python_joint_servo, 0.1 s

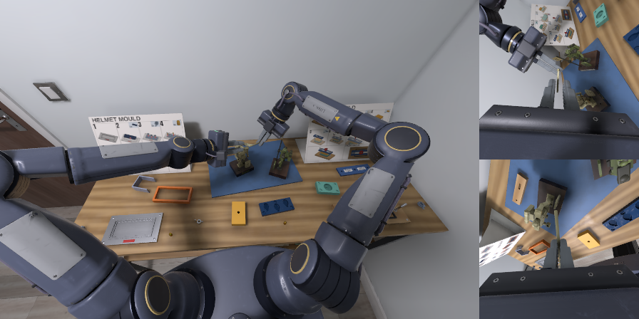R joints 36 47 61 77 147 -79 -108, 529 -175 240, -6 45 -89, -75 -61 -26, 4. L joints 17 33 51 116 36 2 27, 463 -78 299, 40 -81 -44, -52 19 -83, 13. Torso joints 535. Base. Camera 49 -13 743, 62 -10 -78, -15 -99 0
right.servo_j([0.623, 0.827, 1.073, 1.341, 2.559, -1.386, -1.889])
right.gripper.move(0.004)
left.servo_j([0.299, 0.580, 0.885, 2.022, 0.623, 0.035, 0.477])
left.gripper.move(0.013)
torso.move(0.535)
base.move(0.000, 0.000, 0.000)

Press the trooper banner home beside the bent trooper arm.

right.servo_j([0.637, 0.831, 1.091, 1.352, 2.551, -1.382, -1.872])
right.gripper.move(0.000)
left.servo_j([0.296, 0.585, 0.882, 2.019, 0.619, 0.034, 0.479])
